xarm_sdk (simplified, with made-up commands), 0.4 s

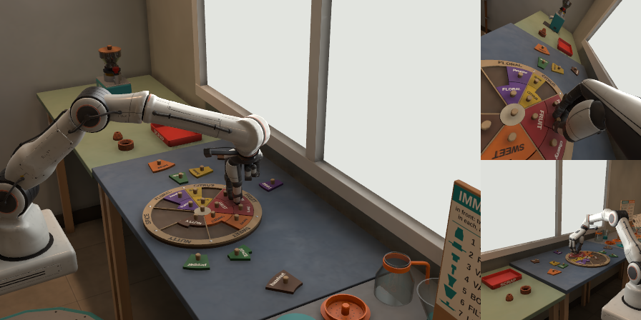R 649 -226 817, 0 0 -100, 36 93 0, 4, tips 21 53 177, 34 79 178, 9 79 178, -14 60 82, -31 59 74. Base. Camera -122 -1614 1696, 44 78 -43, 87 -50 -1
arm.set_servo_cartesian([648.6, -226.2, 817.5, -179.9, -0.2, 158.7])
arm.set_gripper_position(28)
arm.move_thumb(21.3, 53.5, 176.8)
arm.move_index(34.0, 79.3, 178.4)
arm.move_middle(9.2, 79.2, 178.3)
arm.move_ring(-14.1, 60.3, 81.5)
arm.move_little(-30.7, 58.7, 74.3)
base.move(0.0, 0.0, 0.0)

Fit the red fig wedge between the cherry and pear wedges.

arm.set_servo_cartesian([649.5, -225.3, 825.0, -179.9, -0.2, 158.7])
arm.set_gripper_position(101)
arm.move_thumb(21.2, 47.1, 176.7)
arm.move_index(33.9, 86.8, 178.1)
arm.move_middle(9.1, 86.2, 178.2)
arm.move_ring(-14.1, 59.3, 83.5)
arm.move_little(-30.7, 57.7, 76.3)
base.move(0.0, -0.1, 0.0)
